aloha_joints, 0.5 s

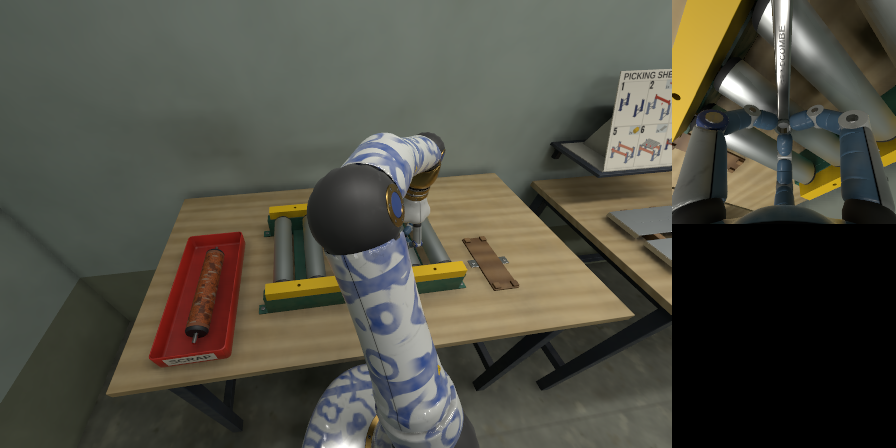R joints -40 31 -72 104 32 69 -52, 471 -99 98, 0 0 -100, 98 19 0, 16, tips 0 -16 131, 13 8 131, -14 9 131. Torso joints 412. Base. Camera 22 140 620, 71 -10 -70, -14 -99 0
[-0.702, 0.538, -1.254, 1.807, 0.553, 1.209, -0.908, 0.11, 0.000, -0.016, 0.131, 0.013, 0.008, 0.131, -0.014, 0.009, 0.131, 0.412, 0.000, 0.000, 0.000]

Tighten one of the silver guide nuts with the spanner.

[-0.861, 0.500, -1.549, 2.014, 0.549, 1.175, -0.573, 0.01, 0.000, -0.006, 0.123, -0.002, -0.001, 0.119, 0.002, -0.002, 0.117, 0.412, 0.000, 0.000, 0.000]
